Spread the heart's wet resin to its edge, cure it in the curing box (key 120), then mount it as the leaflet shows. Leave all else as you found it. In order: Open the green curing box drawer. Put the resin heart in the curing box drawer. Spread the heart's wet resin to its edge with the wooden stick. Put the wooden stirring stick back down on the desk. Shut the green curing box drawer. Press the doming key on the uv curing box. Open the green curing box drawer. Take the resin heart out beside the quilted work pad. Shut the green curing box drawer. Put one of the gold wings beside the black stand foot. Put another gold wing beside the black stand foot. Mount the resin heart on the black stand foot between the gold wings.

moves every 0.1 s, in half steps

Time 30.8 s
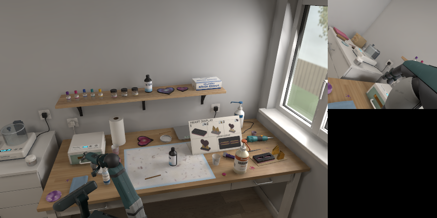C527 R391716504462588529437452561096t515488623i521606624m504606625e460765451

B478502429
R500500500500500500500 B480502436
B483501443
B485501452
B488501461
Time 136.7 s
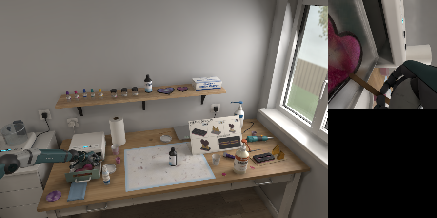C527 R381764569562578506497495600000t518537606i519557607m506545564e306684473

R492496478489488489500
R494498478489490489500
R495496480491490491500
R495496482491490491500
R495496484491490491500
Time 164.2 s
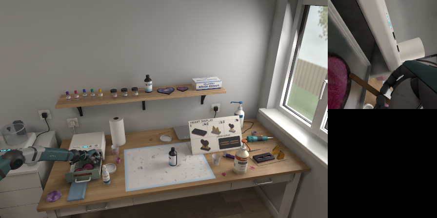C527 R379766578551585513511479597000t518537606i519557607m506545564e309682479

R492496483491494495500
R489496478489492494500
R485496476489492492500
R485496474491492493500
R486496470491492493500
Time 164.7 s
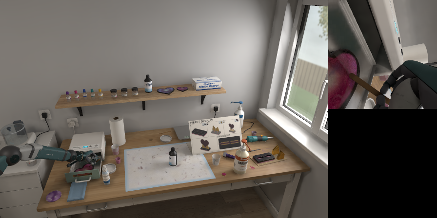C527 R376765572555583509503487599000t518537606i519557607m506545564e308675478

R484496468491492493500
R484496468491492493500
R484498470489492494500
R488500472484492496500
R487500474482490500500
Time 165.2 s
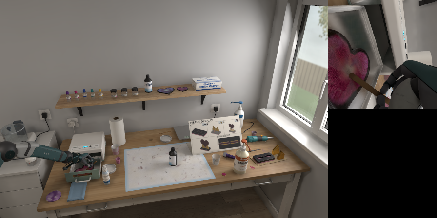C527 R372764564559581505495497600000t518537606i519557607m506545564e306667475

R487502476478490501500
R488502482475488503500
R492504487473488504500
R493504491475488505500
R493506493477490505500
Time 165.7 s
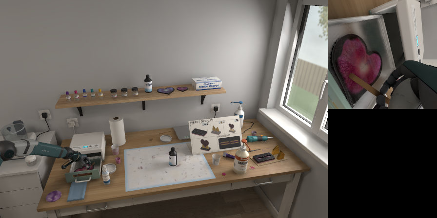C527 R369765560557582494484518597000t518537606i519557607m506545564e306665475

R495506495481490503500
R496504497488492502500
R498500500492494501500
R498500500
hold
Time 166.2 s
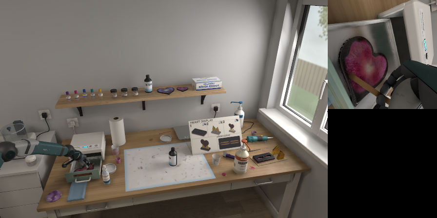C527 R368766560556582490479526594000t518537606i519557607m506545564e306667476

hold
hold
R498500498498500500500
R498502498496498501500
R504502499
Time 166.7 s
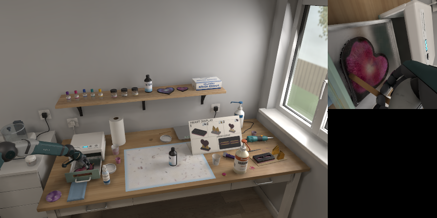C527 R368766559556582489478528594000t518537606i519557607m506545564e306668476

R510502499
R514500500498500500500
R514498502
R514500502
R514500502498502500500
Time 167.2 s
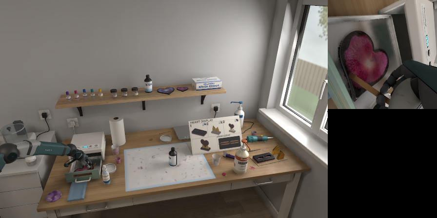C527 R371767560556582487478529593000t518537606i519557607m506545564e307670477

R510500499
R508498499
R504500501500500500500
R502500500
hold
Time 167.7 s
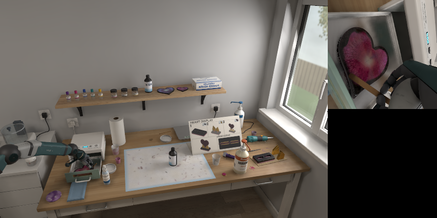C527 R373767560556582487479530593000t518537606i519557607m506545564e308672477

hold
R504500501
R510500501
R516500502498500500500
R518500502498502502500
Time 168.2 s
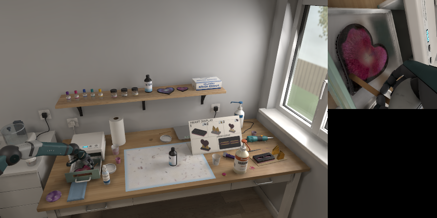C527 R375767560556582486479530593000t518537606i519557607m506545564e309673477

R518500502
R516500500
R516500500498500500500
R516500500
R516502500498500500500
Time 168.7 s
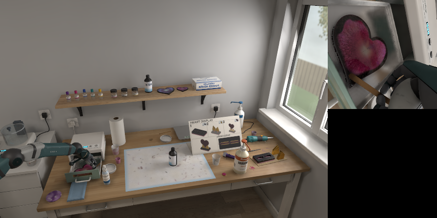C527 R379767560555582484480532593000t518537606i519557607m506545564e311678477

R516500500498500500500
R514500500
R512502500498500502500
R512500502
R512500502
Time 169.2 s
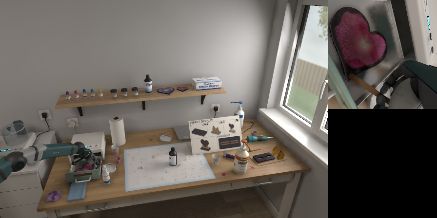C527 R382767561555582483479533592000t518537606i519557607m506545564e312683477

R508500501500500500500
R504500499
R502500498
hold
hold
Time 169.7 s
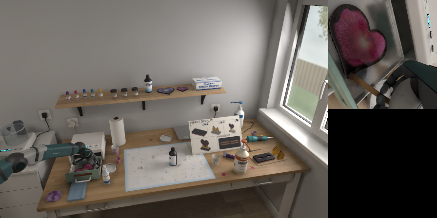C527 R383767560555582482480533592000t518537606i519557607m506545564e313685477

hold
R496498501504502499500
R490496503510506497500
R482490501517508496500
R474486500521510495500
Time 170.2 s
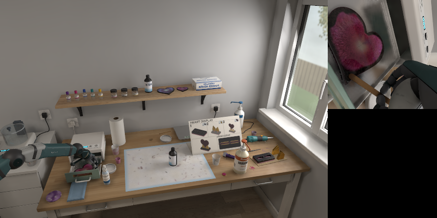C527 R380766561556582488485524596000t518537606i519557607m506545564e311675476

R467478502525510495500
R463472503525510495500
R457468504525508495500
R453468508525506497500
R448468511522504499500
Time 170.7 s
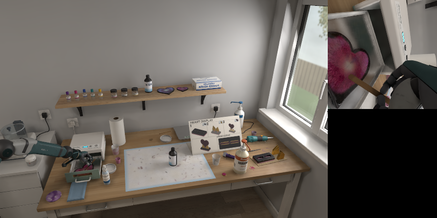C527 R370758563558581501492504600000t518537606i519557607m506545564e306663474

R448470511520504501500
R456476510518502500500
R467482507514502500500
R481490505
R494496501502500500500
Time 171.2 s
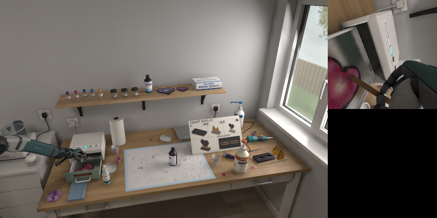C527 R362754565558581510493492599000t518537606i519557607m506545564e301655473

hold
hold
R505506497494498499500
R509514493488496500500
R518524486480494501500
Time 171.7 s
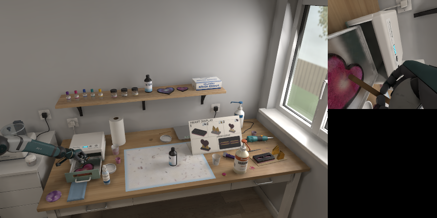C527 R363756564558581506491498600000t518537606i519557607m506545564e301656473

R523530483476492501500
R523532481476492501500
R518530484478492501500
R514526490484494502500
R507522495488496502500
